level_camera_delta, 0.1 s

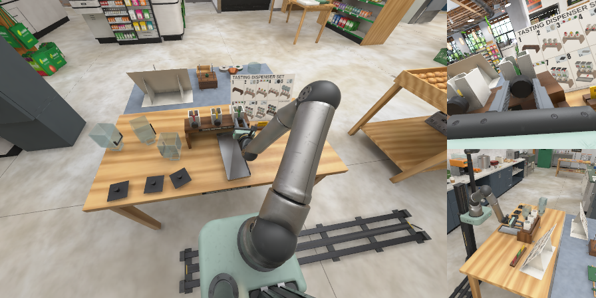R 91 576 631, -15 0 99, 96 25 15, 37. Base. Camera 741, 0 80 60, 100 0 0

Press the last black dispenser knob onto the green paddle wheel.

R500500498500500500490 B500500500
